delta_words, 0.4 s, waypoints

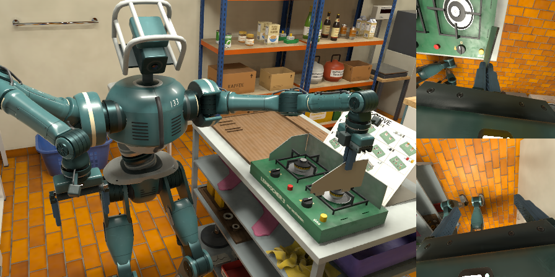R -300 626 771, 0 100 0, -89 0 -45, 110. L 450 564 969, 0 100 0, 28 0 -96, 2. Base. Camera 1662, 2 45 89, 100 -4 0

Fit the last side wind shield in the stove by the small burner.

R left 1 tipaway 0 L left 1 up 1 tipaway 0 close 2 B544513533
